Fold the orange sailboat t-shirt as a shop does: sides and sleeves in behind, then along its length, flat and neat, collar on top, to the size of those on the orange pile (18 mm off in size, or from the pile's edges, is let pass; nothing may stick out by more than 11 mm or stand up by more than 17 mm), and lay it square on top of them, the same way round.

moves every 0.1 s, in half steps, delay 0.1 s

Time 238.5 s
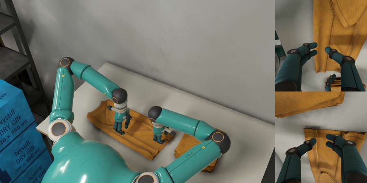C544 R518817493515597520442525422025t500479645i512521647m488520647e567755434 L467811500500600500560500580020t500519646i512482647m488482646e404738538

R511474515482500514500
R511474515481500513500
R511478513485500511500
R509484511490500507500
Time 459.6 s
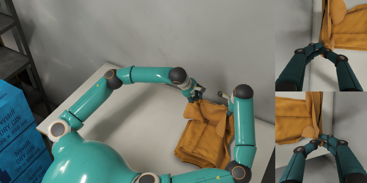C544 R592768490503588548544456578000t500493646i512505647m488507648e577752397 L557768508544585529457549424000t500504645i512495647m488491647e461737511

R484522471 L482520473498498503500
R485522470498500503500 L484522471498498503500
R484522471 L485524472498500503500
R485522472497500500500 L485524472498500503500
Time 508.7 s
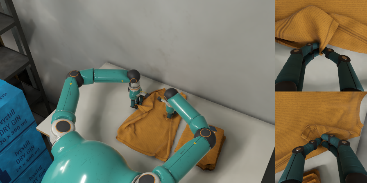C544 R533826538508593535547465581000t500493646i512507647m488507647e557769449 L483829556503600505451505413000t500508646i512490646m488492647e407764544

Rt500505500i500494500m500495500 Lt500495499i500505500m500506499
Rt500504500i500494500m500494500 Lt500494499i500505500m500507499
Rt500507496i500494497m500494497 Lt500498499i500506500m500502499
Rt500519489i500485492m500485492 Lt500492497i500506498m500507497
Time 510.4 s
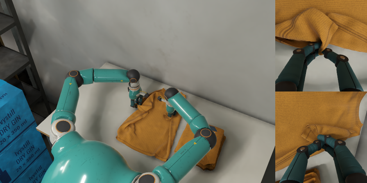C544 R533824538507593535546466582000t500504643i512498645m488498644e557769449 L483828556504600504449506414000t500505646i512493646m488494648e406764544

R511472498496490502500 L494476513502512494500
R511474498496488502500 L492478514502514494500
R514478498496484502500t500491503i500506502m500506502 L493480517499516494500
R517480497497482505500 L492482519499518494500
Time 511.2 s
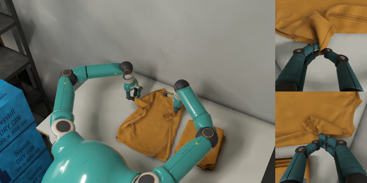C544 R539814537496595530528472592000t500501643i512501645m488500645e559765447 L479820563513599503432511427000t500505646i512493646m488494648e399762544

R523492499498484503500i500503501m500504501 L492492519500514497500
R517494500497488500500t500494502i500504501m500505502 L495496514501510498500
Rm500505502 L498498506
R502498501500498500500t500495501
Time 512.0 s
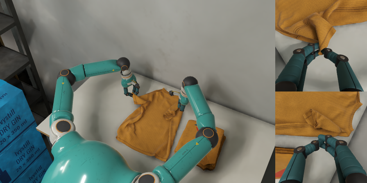C544 R544812537490596527515474595000t500500641i512500645m488500644e559765447 L478818568516599502425514436000t500505646i512493646m488494648e397762543

R492500504499486494500t500473503i500527504m500527504
R489500505499480492500t500468503i500532503m500533504
R485500507498474489500t500473501i500526500m500527501
R484500508496470488500t500486500i500514499
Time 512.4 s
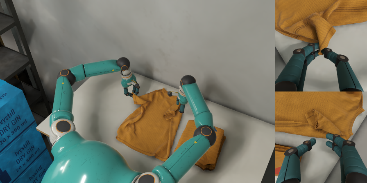C544 R542812538492597525502475597035t500473644i512525648m488525648e557765449 L478818568516599502425514436000t500505646i512493646m488494648e397762543

R487500508496468488500t500495500m500506499
R487500508496466488500i500501499m500501499
R488500506496466488500t500501501
R487500505498468486500i500499500m500499500
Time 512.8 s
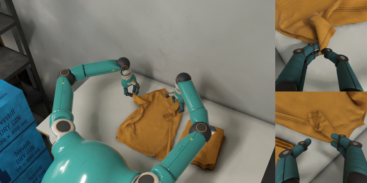C544 R539812540496598520473480594052t500465645i512534647m488534647e551764454 L478818568516599502425514436000t500505646i512493646m488494648e397762543

R487500505499466487500m500499500e487490511
R488502506500464490500t500501500i500499500e489490509
R489506505501464491500
R489508505504464491500
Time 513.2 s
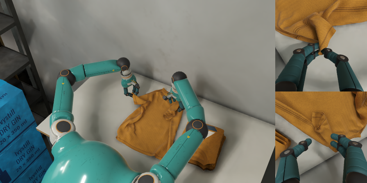C544 R536813541499598519447483583050t500466645i512533647m488533647e549763456 L478818568516599502425514436000t500505646i512493646m488494648e397762543

R489514505504464491500t500501500m500499499
R492516504504464491500i500499500
R494520501503470492500
R498522499501480496500
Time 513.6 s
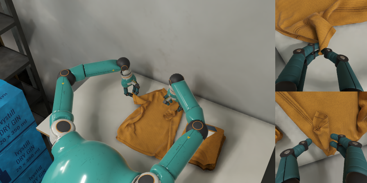C544 R535816542500598522428485568049t500466645i512533647m488532646e549764456 L478818568516599502425514436000t500505646i512493646m488494648e397762543

R500524500501490498500
R499528502
R500528500
R500526500
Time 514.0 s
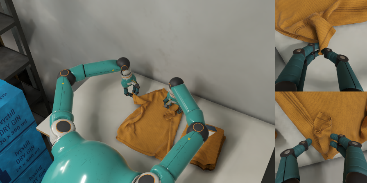C544 R535821542500597522424486563049t500467645i512532647m488532646e550767456 L478818568516599502425514436000t500505646i512493646m488494648e397762543

R500520500
R500516500
hold
hold
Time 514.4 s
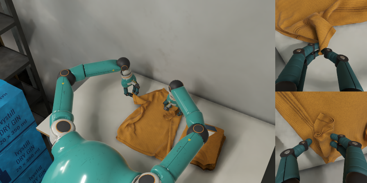C544 R535825542500597522424486563049t500467645i512532647m488532646e550770456 L478818568516599502425514436000t500505646i512493646m488494648e397762543

hold
R498502499497500500500
R497504498494500501500
R496504499492498501500
R497504500492498501500
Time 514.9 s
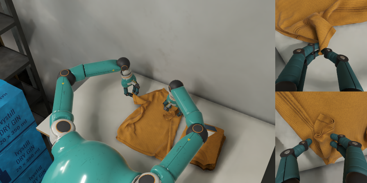C544 R534826541500598520424487564049t500467645i512532647m488532646e550770456 L478818568516599502425514436000t500505646i512493646m488494648e397762543

R496506499494500501500
R497506498494500501500
hold
hold
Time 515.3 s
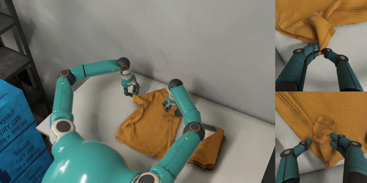C544 R534827541499599515424489564049t500467645i512532647m488532646e547770458 L478818568516599502425514436000t500505646i512493646m488494648e397762543

hold
Rt500504501i500495500m500496501
hold
Rt500505500i500495500m500495500
Rt500506500i500495500m500494500
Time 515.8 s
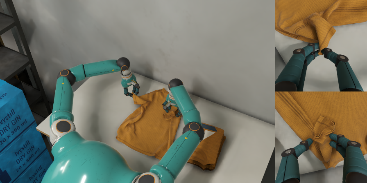C544 R533827541499599515424490564042t500470646i512528647m488529647e547770459 L478818568516599502425514436000t500505646i512493646m488494648e397762543

Rt500506500i500495500m500494500
Rt500506500i500495500m500495500
Rt500506500i500494500m500494500
Rt500506500i500494500m500494500
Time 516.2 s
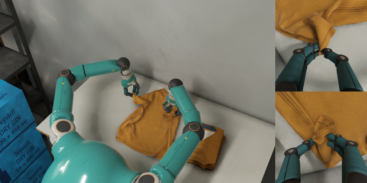C544 R533827541499599515424490564031t500476646i512524647m488524647e547770459 L478818568516599502425514436000t500505646i512493646m488494648e397762543

Rt500506500i500494500m500494500
Rt500506500i500494500m500494500
Rt500506500i500494500m500494500
Rt500506500i500494500m500494500
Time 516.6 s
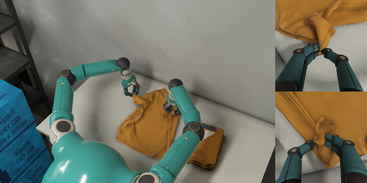C544 R534827541499599515424490564015t500484646i512516647m488516647e547770459 L478818568516599502425514436000t500505646i512493646m488494648e397762543

Rt500506500i500494500m500494500
Rt500506500i500494500m500494500
Rt500506500i500494500m500494500
Rt500506499i500494499m500494499
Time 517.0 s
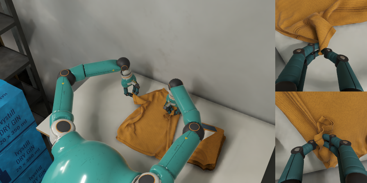C544 R534827541499599515424490564004t500489646i512511647m488510647e547770459 L478818568516599502425514436000t500505646i512493646m488494648e397762543

Rt500507499i500493499m500493499
Rt500503499i500492499m500493499
Rm500492499
Rt500510496i500492497m500492497
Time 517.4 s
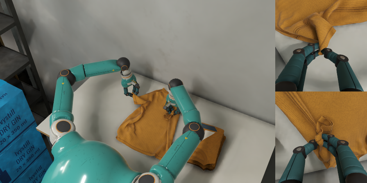C544 R533827541499599515424489564000t500489648i512507649m488506648e547770459 L478818568516599502425514436000t500505646i512493646m488494648e397762543

Rt500523489i500484492m500484492
Rt500533480i500476486m500477486
Rt500535477i500474484m500474484
Rt500533478m500475485
Rm500476486
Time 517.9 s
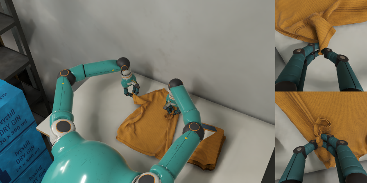C544 R533827541499599515424490564000t500492647i512505647m488504647e547770459 L478818568516599502425514436000t500505646i512493646m488494648e397762543

hold
hold
Ri500475486
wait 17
R502496501
R504490501
R507482500
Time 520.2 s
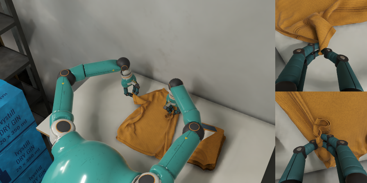C544 R534826541499599515424490564000t500492647i512505647m488504647e547770459 L478818568516599502425514436000t500505646i512493646m488494648e397762543

R513478499
R516478499
R516478499
R517480497503502500500
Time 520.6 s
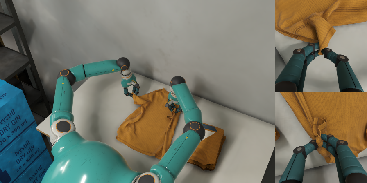C544 R536822541499599515424489564000t500493647i512505647m488504647e547768458 L478818568516599502425514436000t500505646i512493646m488494648e397762543

R517482497504504501500e515486486
R520484497504504501500
R520484497504504501500
R517488497
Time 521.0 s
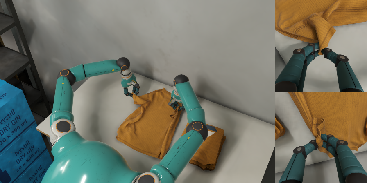C544 R541817540499598518426487565000t500493647i512505647m488504647e550765455 L478818568516599502425514436000t500505646i512493646m488494648e397762543

R512492496503502500500
R508496499
hold
hold
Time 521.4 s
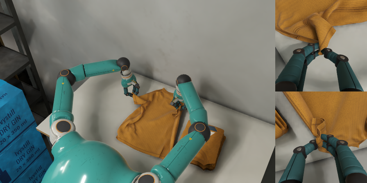C544 R543816540499598519426486566000t500493647i512505647m488504647e552765454 L478818568516599502425514436000t500505646i512493646m488494648e397762543

hold
hold
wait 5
R500500500502500504500 L498500506
R500500500505500506500 L497500510
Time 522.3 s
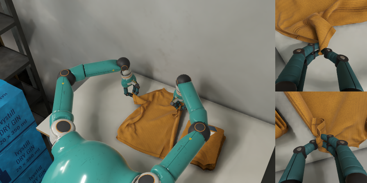C544 R542816540498598520426485566000t500493647i512505647m488504647e552765454 L478818568516599502425514436000t500505646i512493646m488494648e397762543

R500500500509500509500 L494500515
R500502500511500513500 L492500521500498500500
R500502500514500515500 L492500526
R498502499513500516500 L492500526500498500500
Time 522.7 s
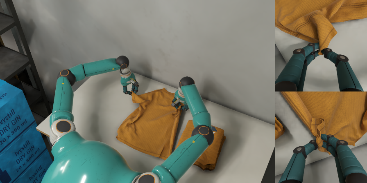C544 R542817540490596528428474564000t500493646i512505647m488504647e557768450 L476818573516599502425514435000t500505646i512493646m488494648e397762543

R498502499514500518500 L492500526500498500500
R500504500516500516500 L492500526500498500500
R500502500514500515500 L492502526500498500500
R499502502513500516500 L490502525500496500500
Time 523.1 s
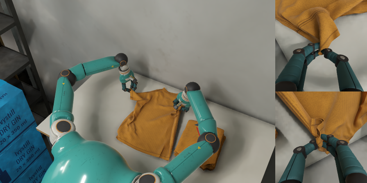C544 R542817540480591537431460561000t500493646i512505647m488504647e561771446 L474818577516599502426514434000t500505646i512493646m488494648e397763544

R499504502514500518500 L490504525
R500504500516500516500e520518472 L490508525500496500500
R500502500514500515500 L491510523
R500502500512500514500 L491512520500498500500
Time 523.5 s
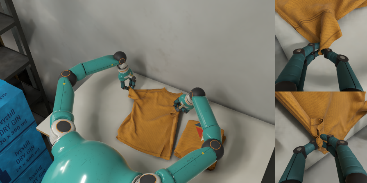C544 R541818540470583546437446556000t500493646i512505647m488504647e564776440 L472819583516599503428513432000t500505646i512493646m488494648e398763544

R498502499509500511500 L494510515
R498502499506500509500 L496506512501498498500
L498502506
hold
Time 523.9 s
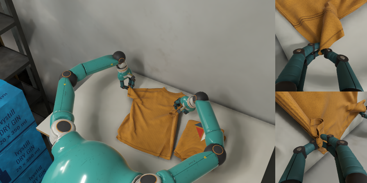C544 R541818541463578551441438552000t500493646i512505647m488504647e567780437 L471821586517599503429514431000t500505646i512493646m488494648e398765544

hold
hold
R498498503501498498500t500531480i500476486m500477487 L497500500
R494498505t500521487i500485491m500486491 L496500502
R492498504t500503496i500500497m500501498 L495502504499500502500
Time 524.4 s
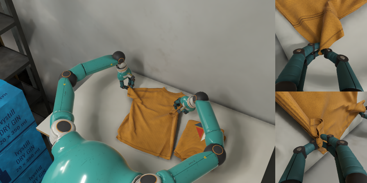C544 R540818541463578551441438552000t500493646i512506647m488504647e566780437 L471821586517599503429514431000t500505646i512493646m488494648e398765544

R496498502t500491499i500510499m500511500 L495502504
R498496503t500489500i500511500m500512501 L497500505
R498496503t500489501i500511501m500512501 L494500505502498501500
Rt500496500i500504500m500505500 L494500505
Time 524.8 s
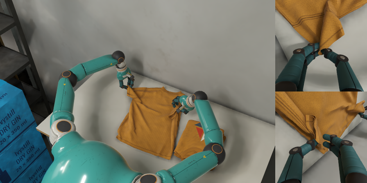C544 R540817542463578551441438552015t500483645i512516646m488515647e566779438 L470821587516599503429513431000t500505646i512493646m488494648e398765544

R499498502i500501500m500501500 L495502504
Rt500501500i500499500 L495502504
R500500500
hold
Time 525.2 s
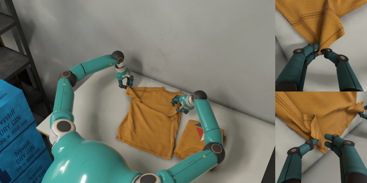C544 R539817542463578551441438552017t500482645i512517646m488516647e566779438 L469821588515599503429514430000t500505646i512493646m488494648e397765544

hold
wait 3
R496502499
R492506501500502500500
R490508503 L499500502
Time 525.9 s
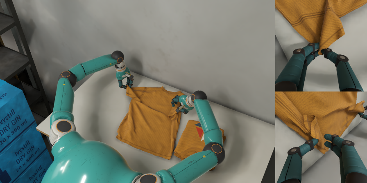C544 R539817542464578551441438552016t500483645i512516646m488516647e566779438 L469821588515599503429514431000t500505646i512493646m488494648e397765544

R489506505
R489506505
R490506503
hold
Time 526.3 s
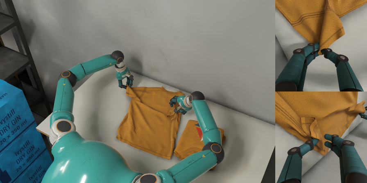C544 R537819543464578551441438552016t500483645i512516646m488516647e565780439 L469821588516599503429514431000t500505646i512493646m488494648e397765544

R497500500
hold
hold
R503500500497500500500t500504500i500496500m500496500
R506502499t500505500m500495500
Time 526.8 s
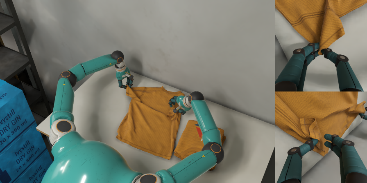C544 R536819543464578551441439553015t500484645i512516646m488516647e565780439 L469821588515599503429514431000t500505646i512493646m488494648e397765544

R505504496t500505500i500495500m500495500
R505504496t500505500i500495500m500495500
R505504496t500505500i500495500m500495500
Rt500505500i500495500m500494500
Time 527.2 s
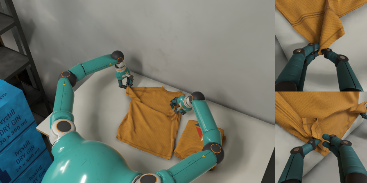C544 R537820542464578550441439553004t500489645i512510647m488510647e565780439 L469821588515599503429514431000t500505646i512493646m488494648e397765544

R501502498t500505500i500495500m500494500
Rt500505500i500495500m500494500
Rt500505500i500495500m500494500
Rt500505499i500494499
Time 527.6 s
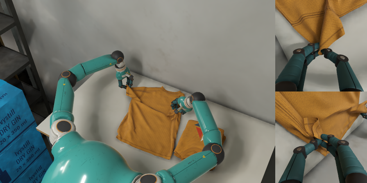C544 R538820542464578550441439553000t500494647i512507648m488503648e565781438 L469821588515599503429514431000t500505646i512493646m488494648e397765544

Rt500508496i500493497m500494497
Rt500519489i500484492m500485492
Rt500529482i500476487m500478487
Rt500531479i500474485m500477486
Rt500529480
hold
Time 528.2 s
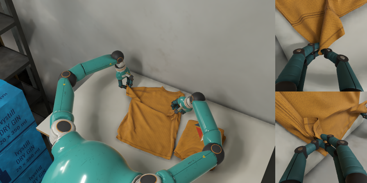C544 R538820542464578550441439553000t500497645i512506647m488499646e565781438 L469821588515599503429514431000t500505646i512493646m488494648e397765544

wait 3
R506498499498502499500
R513494499498502496500
R520492497496502495500
R522490496495502494500
R524488497495504494500
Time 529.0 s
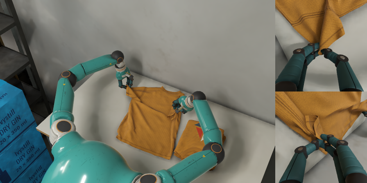C544 R541819541467581549440442555000t500497645i512506647m488499646e565778439 L469821588515599503429514431000t500505646i512493646m488494648e397765544

R524488497495504494500
R525490496495504494500
R524490497495502494500
R521492498495502494500
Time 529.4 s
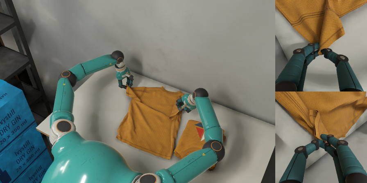C544 R546816541472584547439447559000t500497645i512506647m488499646e565775439 L469821588515599503429514431000t500505646i512493646m488494648e397765544

R514494498496502495500
R507498497
R503500500
hold
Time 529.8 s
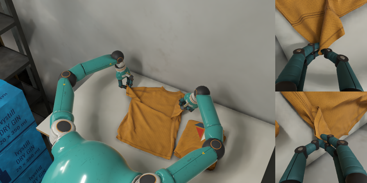C544 R549815540475586545438450561000t500497645i512506647m488499646e565774440 L469821588516599503429514431000t500505646i512493646m488494648e397765544

hold
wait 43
R506496502
R512494501500502497500
R519492501498504496500 L500500503
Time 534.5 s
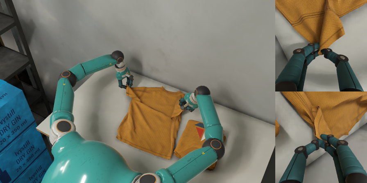C544 R549815540475586545438450561000t500497645i512506647m488499646e565774440 L469821588515599503429514431000t500505646i512493646m488494648e397765544

R524492500497504493500 L499502504
R529490501497504493500 L498502503
R533490501497506493500 L498504503
R534492500499506492500 L499502504500498500500
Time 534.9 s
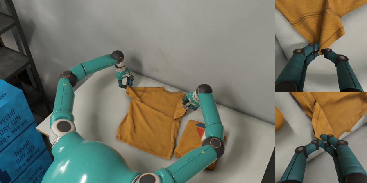C544 R556813540480587544438454564000t500498645i512506647m488499646e564772441 L468822589515599503429514431000t500505646i512493646m488494648e398765544

R534496500499506492500 L499502504
R536496498499506492500e500482503 L497502505
R533498499499506492500 L497504505
R534500497497504493500 L497502505
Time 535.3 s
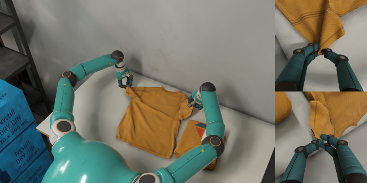C544 R562812540487589544438458567000t500498645i512506647m488499646e564769441 L468822590515599504430513430000t500505646i512493646m488494648e398765544

R534504497499504494500 L499502504
R532508496499504494500 L499502504
R532512496500504493500 L499504504
R532516496500504493500 L499504504500498500500
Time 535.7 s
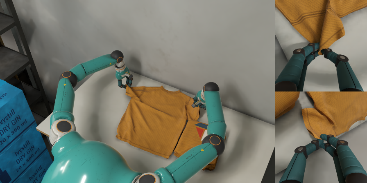C544 R570813539492590543439461569000t500498645i512506647m488498645e564769441 L468823591515599504430513430000t500505646i512493646m488494648e398766544

R532518496499504494500 L498502503
R528518495499504494500 L498502503
R523518495499504494500 L498502503
R518514496
